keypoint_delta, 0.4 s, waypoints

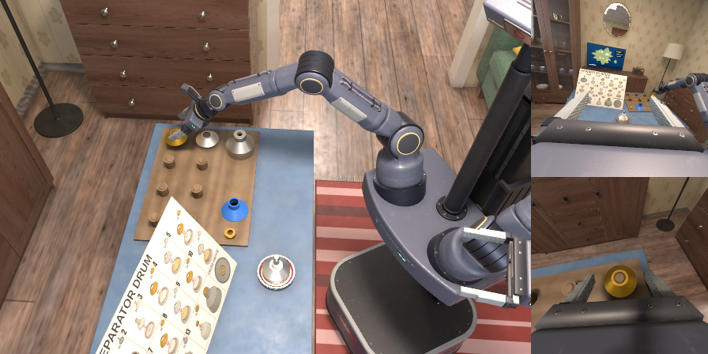R -290 1138 1116, -72 68 14, 19 0 98, 91. L 369 801 438, -96 7 27, 26 -8 96, 110. Base. Camera 1213, 0 78 62, 100 0 0

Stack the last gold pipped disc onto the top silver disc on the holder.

R489544501 L500500500500500500500500500
